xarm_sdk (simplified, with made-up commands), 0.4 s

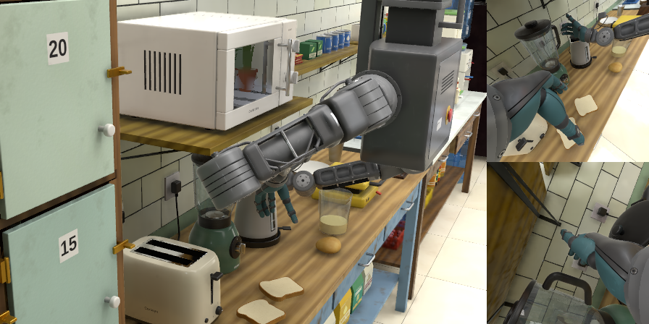R 570 -245 305, 70 69 20, 71 -69 -12, 0, tips 64 96 80, 23 81 105, 5 84 111, -13 78 106. L 290 41 294, -28 -19 -94, -83 53 14, 96, tips 15 12 123, 21 -106 124, 4 -106 125, -13 -107 122. Base. Camera -336 1560 966, 42 -85 -31, -89 -45 3
right.set_servo_cartesian([570.3, -245.0, 304.6, -30.1, -76.5, -104.6])
right.set_gripper_position(0)
right.move_thumb(64.4, 95.6, 79.9)
right.move_index(23.2, 80.7, 105.0)
right.move_middle(4.8, 84.4, 110.7)
right.move_ring(-13.5, 78.2, 105.5)
left.set_servo_cartesian([290.3, 40.7, 293.9, 171.4, -18.1, -120.0])
left.set_gripper_position(850)
left.move_thumb(15.0, 12.0, 123.1)
left.move_index(21.1, -105.6, 124.2)
left.move_middle(4.0, -106.2, 125.3)
left.move_ring(-12.5, -106.9, 121.5)
base.move(0.0, 0.0, 0.0)

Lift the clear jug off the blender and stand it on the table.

right.set_servo_cartesian([595.2, -197.6, 299.9, -31.2, -76.6, -104.2])
right.move_thumb(64.0, 95.5, 79.3)
right.move_index(23.2, 80.6, 105.0)
right.move_middle(4.7, 84.4, 110.7)
right.move_ring(-13.5, 78.9, 105.7)
left.set_servo_cartesian([290.3, 41.0, 294.2, 171.4, -18.2, -120.0])
base.move(0.0, 0.1, 0.0)
